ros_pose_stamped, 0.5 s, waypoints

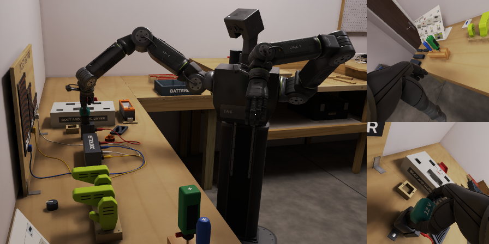R 158 -725 137, -1 1 -100, -85 -52 0, 45, tips 12 10 105, 19 67 105, 5 67 105, -9 36 47, -18 35 43. L 542 51 303, 0 0 -100, -100 0 0, 81, tips 13 10 103, 18 -89 104, 3 -90 105, -11 -90 102, -24 -88 86. Base. Camera 1647 107 628, -93 -22 -31, -25 97 3
right_pose: {position: {x: 0.1578, y: -0.7247, z: 0.1368}, orientation: {x: -0.872, y: 0.489, z: 0.006, w: 0.004}}
right_gripper: {position: 0.0447}
right_thumb: {thumb_x: 0.0124, thumb_y: 0.0100, thumb_z: 0.1047}
right_index: {index_x: 0.0193, index_y: 0.0673, index_z: 0.1054}
right_middle: {middle_x: 0.0045, middle_y: 0.0673, middle_z: 0.1049}
right_ring: {ring_x: -0.0089, ring_y: 0.0358, ring_z: 0.0466}
right_little: {little_x: -0.0183, little_y: 0.0352, little_z: 0.0428}
left_pose: {position: {x: 0.5422, y: 0.0513, z: 0.3025}, orientation: {x: 0.708, y: -0.707, z: -0.002, w: 0.000}}
left_gripper: {position: 0.0806}
left_thumb: {thumb_x: 0.0126, thumb_y: 0.0103, thumb_z: 0.1033}
left_index: {index_x: 0.0177, index_y: -0.0891, index_z: 0.1042}
left_middle: {middle_x: 0.0033, middle_y: -0.0896, middle_z: 0.1052}
left_ring: {ring_x: -0.0105, ring_y: -0.0901, ring_z: 0.1021}
left_little: {little_x: -0.0236, little_y: -0.0879, little_z: 0.0857}
base: {forward: 0.0000, left: 0.0000, turn_left: 0.000}

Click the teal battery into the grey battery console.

right_pose: {position: {x: 0.1574, y: -0.7239, z: 0.1154}, orientation: {x: -0.872, y: 0.489, z: 0.005, w: 0.004}}
right_gripper: {position: 0.0302}
right_thumb: {thumb_x: 0.0168, thumb_y: 0.0534, thumb_z: 0.0885}
right_index: {index_x: 0.0177, index_y: 0.0435, index_z: 0.0995}
right_middle: {middle_x: 0.0043, middle_y: 0.0437, middle_z: 0.0969}
right_ring: {ring_x: -0.0086, ring_y: 0.0356, ring_z: 0.0467}
right_little: {little_x: -0.0180, little_y: 0.0351, little_z: 0.0429}
left_pose: {position: {x: 0.5427, y: 0.0507, z: 0.3023}, orientation: {x: 0.708, y: -0.707, z: -0.001, w: 0.000}}
base: {forward: 0.0001, left: 0.0001, turn_left: 0.000}
